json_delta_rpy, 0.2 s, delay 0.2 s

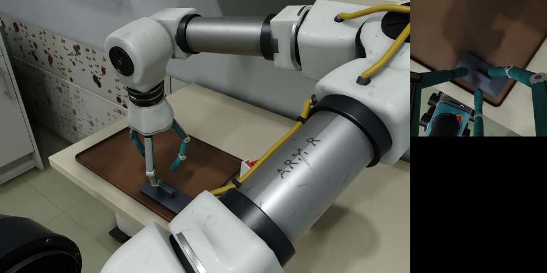R 472 12 876, 19 3 -98, -8 -100 -5, 37, tips 0 -26 200, 21 12 200, -21 12 200. Camera 50 -319 1337, 72 39 -57, 50 -87 4

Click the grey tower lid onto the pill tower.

{"arm": {"position": {"x": 0.4, "y": 2.9, "z": -7.9}, "rotation": {"roll": -4.1, "pitch": 4.8, "yaw": -1.6}, "grip": 0.22}}
